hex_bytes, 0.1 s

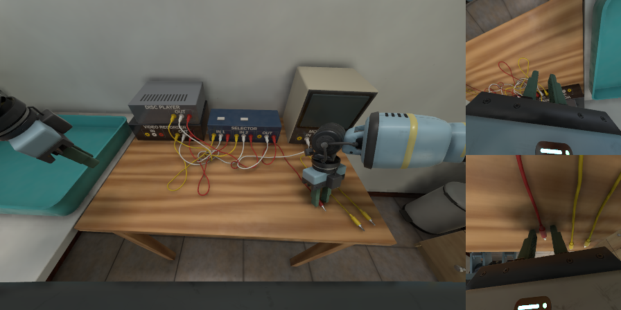R 278 466 218, 14 91 -39, 94 1 35, 29. L -336 277 230, 15 97 20, -82 0 57, 21. Base. Head 0 49. Camera 481, 0 75 66, 100 0 0

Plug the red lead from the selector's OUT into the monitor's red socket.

80680380D80D8057F3FFF800800800800800800CEB800800800800800
